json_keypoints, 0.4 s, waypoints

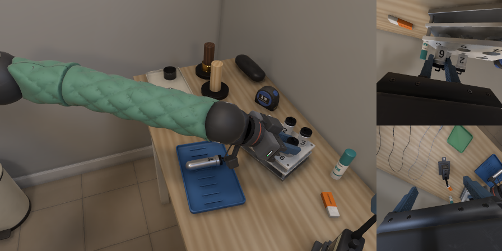R 606 -464 302, 0 0 -100, 0 100 0, 110. L 856 -303 94, 53 -67 -51, 78 63 -2, 28. Camera 366 -277 585, 63 32 -71, 45 -89 0
{"right": {"points": [606.2, -464.4, 421.8, 606.0, -529.1, 301.7, 606.0, -399.1, 301.9]}, "left": {"points": [791.5, -222.3, 155.9, 874.1, -287.9, 93.8, 837.1, -318.0, 94.8]}}

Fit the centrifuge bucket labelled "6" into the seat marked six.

{"right": {"points": [606.1, -464.7, 422.0, 605.9, -529.5, 301.9, 605.9, -399.5, 302.1]}, "left": {"points": [791.1, -222.4, 155.5, 880.4, -282.9, 94.1, 830.9, -323.2, 94.9]}}
